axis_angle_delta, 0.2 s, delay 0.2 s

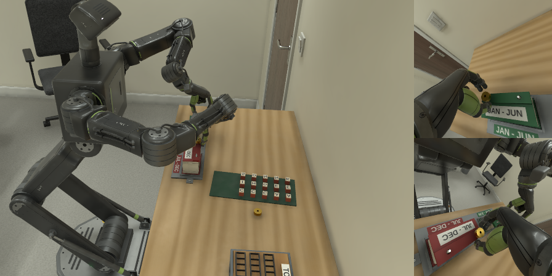R 404 -56 99, -5 6 -100, -60 80 8, 33, tips 15 22 124, 23 70 125, 6 71 125, -10 40 66, -21 39 59. L 403 135 99, 7 2 -100, -88 -46 -7, 33, tips 15 -23 124, 24 -71 126, 6 -71 125, -10 -40 66, -21 -39 60. Base. Camera 469 -1238 880, -2 84 -55, 100 5 3

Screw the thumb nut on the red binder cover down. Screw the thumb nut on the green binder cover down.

right position: -0.1 0.1 -0.2; rotation: 0.00 -0.01 1.00 41.7; gripper: 3.4; thumb: -0.1 0.0 0.0; ring: 0.0 0.0 0.0; little: 0.0 0.0 0.0
left position: 0.0 0.0 -0.2; rotation: 0.02 0.01 1.00 41.9; gripper: 3.3; thumb: 0.0 0.0 0.0; index: 0.0 -0.1 -0.1; middle: 0.0 0.0 0.0; ring: 0.0 0.0 0.0; little: 0.0 0.0 0.0
